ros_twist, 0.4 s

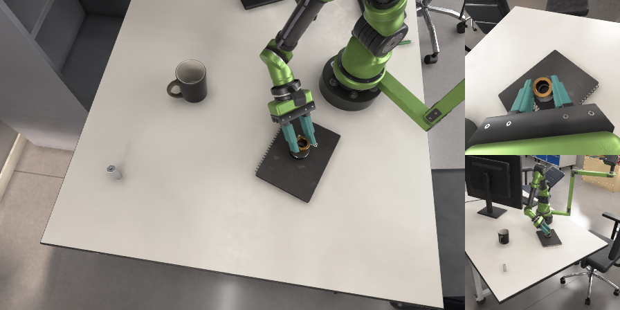R 257 73 65, 12 75 -65, 99 -16 0, 37. Camera 590 237 777, -23 -31 -92, -81 59 0

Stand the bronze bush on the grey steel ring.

twist: {linear: {x: -0.001, y: 0.001, z: -0.027}, angular: {x: 0.00, y: 0.00, z: 0.00}}
gripper: {position: 0.026}
